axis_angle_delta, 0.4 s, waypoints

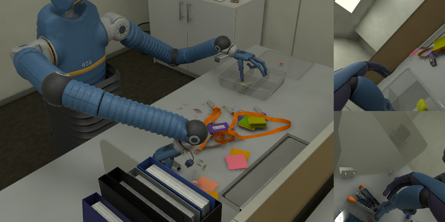R 851 -191 57, -1 -5 -100, -84 -55 4, 38, tips 15 15 144, 24 68 142, 6 68 142, -9 31 71. L 692 602 85, 53 5 -85, -84 -9 -53, 116, tips 15 27 139, 24 -111 142, 6 -111 142, -9 -32 71. Camera 1583 -857 1032, -60 57 -56, 71 70 -5

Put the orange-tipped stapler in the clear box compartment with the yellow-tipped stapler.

right position: -0.1 -0.1 -2.4; rotation: -0.51 0.01 0.86 0.8; thumb: 0.0 0.0 0.0; index: 0.0 0.0 0.0; middle: 0.0 0.0 0.0; ring: 0.0 0.0 0.1
left position: 0.9 0.1 -2.9; rotation: 0.34 0.35 -0.87 0.9; thumb: 0.0 0.0 0.0; index: -0.1 0.0 0.0; middle: 0.0 0.0 0.0; ring: 0.0 0.0 0.0
